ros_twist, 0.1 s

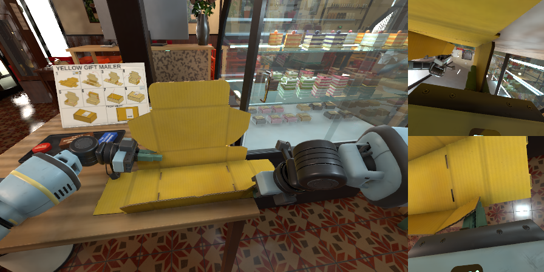R 510 -189 18, 39 19 -90, 11 -98 -16, 4. L 647 107 60, 4 -98 -21, 100 3 4, 2. Base. Camera 242 -8 407, 83 -7 -56, -9 -100 0

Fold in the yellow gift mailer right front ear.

right_twist: {linear: {x: 0.112, y: 0.096, z: -0.007}, angular: {x: 0.05, y: 0.90, z: 0.04}}
right_gripper: {position: 0.007}
left_twist: {linear: {x: 0.000, y: 0.000, z: 0.000}, angular: {x: 0.00, y: 0.00, z: 0.00}}
left_gripper: {position: 0.000}
cmd_vel: {linear: {x: 0.000, y: 0.000}, angular: {z: 0.00}}
